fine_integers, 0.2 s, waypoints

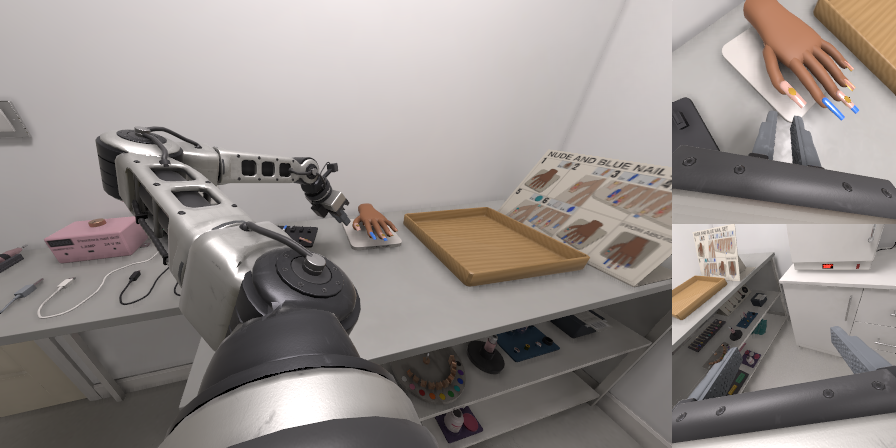R 379 -301 242, 76 50 -42, 55 -84 0, 110. L 205 674 103, 54 27 -80, 51 -86 6, 18. Base. Head 78 27. Camera 59 90 396, 19 87 -45, 98 -21 0
37871,-30071,24170,-23179,-6904,-14779,11000,20502,67439,10317,-27597,-7882,-9520,1829,0,0,0,13604,4708

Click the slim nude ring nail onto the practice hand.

37905,-30083,24164,-23185,-6900,-14784,11000,19076,68192,9739,-28920,-5846,-9110,1829,12,-1,0,13602,4708
